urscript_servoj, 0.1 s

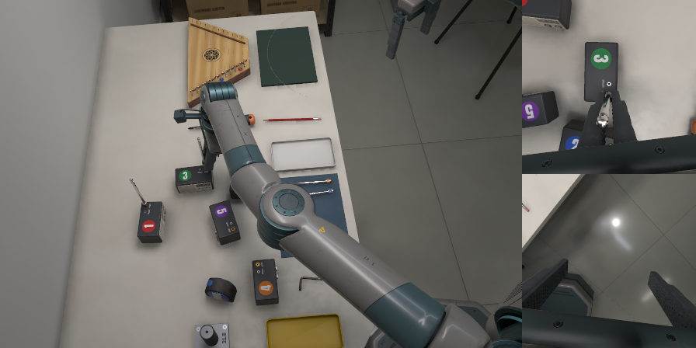R joints 99 39 -84 70 -87 103 -148, 721 -335 212, 0 0 -100, 0 -100 0, 128. L joints 91 13 -100 34 84 -85 -92, 850 274 72, 10 22 -97, 92 -40 0, 10. Torso joints 627. Camera 228 550 1126, 41 -30 -86, -64 -77 -4
servoj([1.7228, 0.6733, -1.4703, 1.2263, -1.5254, 1.7920, -2.5772]) # right
rq_move(0) # right
servoj([1.5938, 0.2331, -1.7380, 0.6013, 1.4735, -1.4837, -1.6046]) # left
rq_move(236) # left
set_torso([0.627])

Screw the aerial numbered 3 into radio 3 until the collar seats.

servoj([1.7229, 0.6713, -1.4723, 1.2214, -1.5255, 1.7916, -2.5799]) # right
servoj([1.5951, 0.3743, -1.7125, 0.8536, 1.4617, -1.3840, -1.9957]) # left
rq_move(254) # left
